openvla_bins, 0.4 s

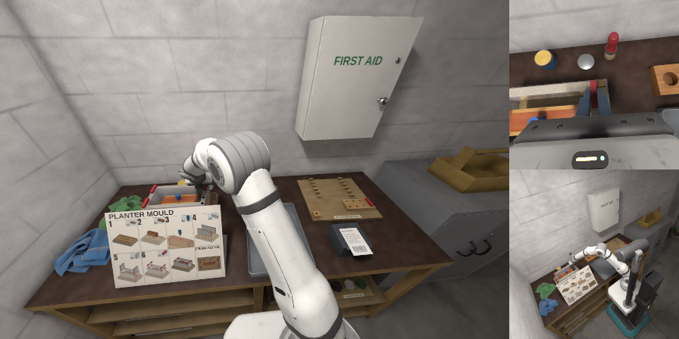R -244 74 835, -5 34 94, 100 -5 7, 12. Base. Head -5 36. Camera 705, 0 -81 -59

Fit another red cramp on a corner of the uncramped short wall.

128 123 123 130 127 129 59 128 128 128 128 128
